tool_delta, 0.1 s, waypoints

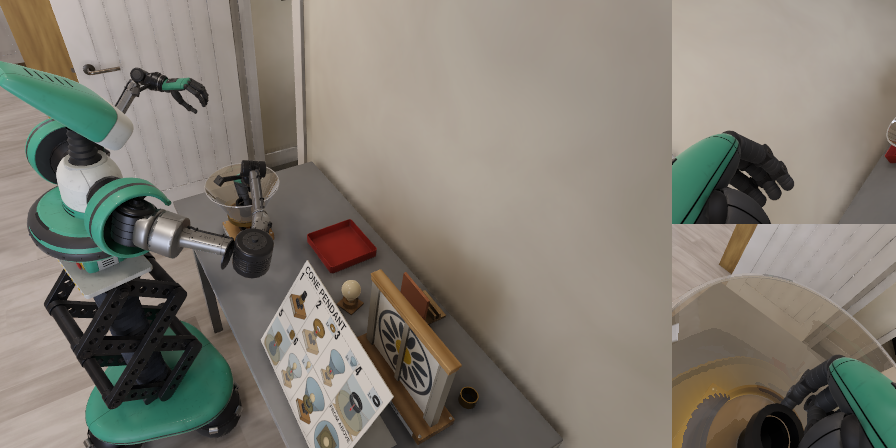R -288 991 1222, -1 100 0, -45 -1 89, 32, tips 15 14 124, 15 77 125, 6 45 62, -10 43 55, -22 42 51. L -471 803 1521, 62 77 -11, -76 63 14, 35, tips 15 -22 124, 21 -72 125, 4 -72 125, -12 -72 121, -28 -75 109. Base. Camera 1141, 1 66 75, 100 -2 0

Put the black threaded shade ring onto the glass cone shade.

R500500504500500500485t501519497i502483497m500500500r500500500l500500500 L500500500500500500499t500501500m499500500r500500500 B500499500
